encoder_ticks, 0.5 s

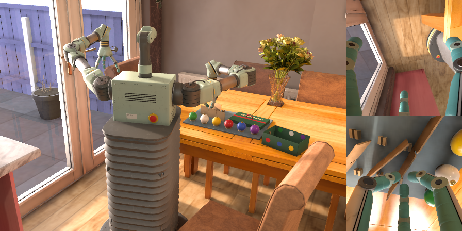R joints 100 50 -100 102 -117 104 52, 497 -281 867, 0 0 -100, -83 56 0, 15, tips 0 -16 147, 13 8 146, -14 8 146. L joints 118 51 -100 77 -125 134 -114, 520 393 1043, 0 0 -100, 0 -100 0, 142, tips 0 82 147, 71 -41 147, -71 -41 147. Torso joints 257. Base. Camera -1516 -424 1619, 91 17 -38, 19 -98 1
3185,2619,907,3207,715,3229,2645,15,0,-16,147,13,8,146,-14,8,146,3395,2630,911,2919,622,3576,752,142,0,82,147,71,-41,147,-71,-41,147,257,0,0,2048

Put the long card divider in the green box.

3156,2617,905,3210,702,3204,2660,16,0,-16,147,14,8,147,-14,8,147,3395,2630,911,2920,622,3576,752,142,0,82,147,71,-41,147,-71,-41,147,257,0,0,2048
